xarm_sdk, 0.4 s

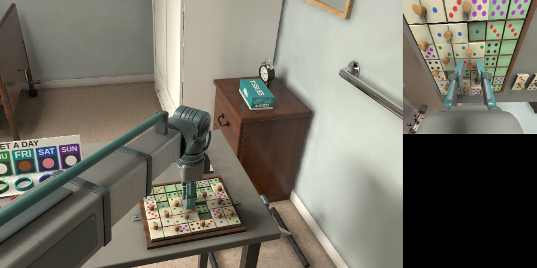R 273 -617 839, 0 0 -100, 88 -48 0, 26. Base. Camera -230 -140 1485, 59 -60 -54, -69 -72 4
arm.set_servo_cartesian([272.6, -617.5, 838.7, -179.9, -0.1, 61.3])
arm.set_gripper_position(228)
base.move(0.0, 0.0, 0.0)

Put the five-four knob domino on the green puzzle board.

arm.set_servo_cartesian([273.1, -617.4, 862.5, -179.9, -0.1, 61.3])
base.move(0.1, 0.1, 0.0)
